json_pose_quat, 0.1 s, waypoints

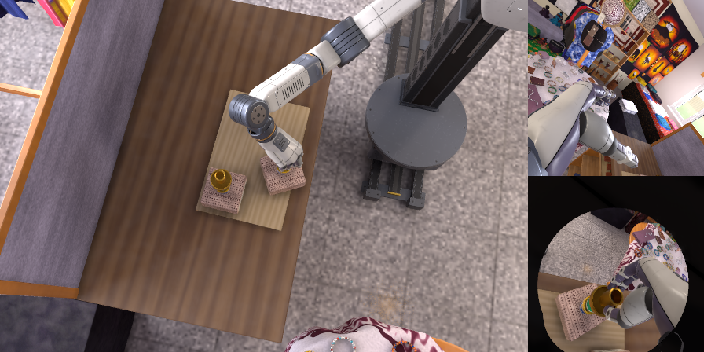R 551 -544 194, 0 -1 -100, 36 93 -1, 25, tips 15 25 124, 24 65 126, 6 65 126, -10 40 66, -22 39 59. L 586 18 552, 25 -95 -20, -97 -25 -2, 96, tips 15 12 123, 21 -106 124, 4 -106 125, -13 -107 122, -28 -104 102. Camera 947 -542 1409, -26 -4 -96, -20 98 2
{"right": {"position": [0.551, -0.544, 0.194], "rotation": [0.001, 0.183, 0.983, -0.003], "gripper": 0.025, "thumb": [0.015, 0.025, 0.124], "index": [0.024, 0.065, 0.126], "middle": [0.006, 0.065, 0.126], "ring": [-0.010, 0.040, 0.066], "little": [-0.022, 0.039, 0.059]}, "left": {"position": [0.586, 0.018, 0.552], "rotation": [0.381, 0.611, -0.477, 0.504], "gripper": 0.096, "thumb": [0.015, 0.012, 0.123], "index": [0.021, -0.106, 0.124], "middle": [0.004, -0.106, 0.125], "ring": [-0.013, -0.107, 0.122], "little": [-0.028, -0.104, 0.102]}}

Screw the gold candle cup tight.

{"right": {"position": [0.551, -0.545, 0.193], "rotation": [0.000, 0.306, 0.952, -0.003], "gripper": 0.008, "thumb": [0.016, 0.038, 0.121], "index": [0.023, 0.061, 0.124], "middle": [0.006, 0.061, 0.124], "ring": [-0.010, 0.040, 0.064], "little": [-0.021, 0.039, 0.058]}, "left": {"position": [0.586, 0.018, 0.551]}}
